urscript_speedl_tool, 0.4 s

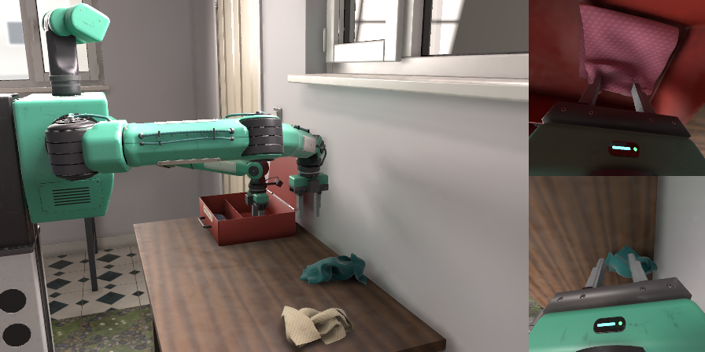R 128 448 1381, 0 100 0, 94 0 33, 43. L -31 581 1685, 0 100 -1, 34 0 -94, 59. Base. Camera 618, 0 23 97, 100 2 0

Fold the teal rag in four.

speedl(in_tool([-0.029, 0.008, 0.013, 0.00, 0.00, 0.00]), a=5) # right
rq_move(156) # right
speedl(in_tool([-0.017, 0.000, 0.018, 0.00, 0.00, 0.00]), a=5) # left
rq_move(119) # left
set_base([0.000, 0.000, 0.000])
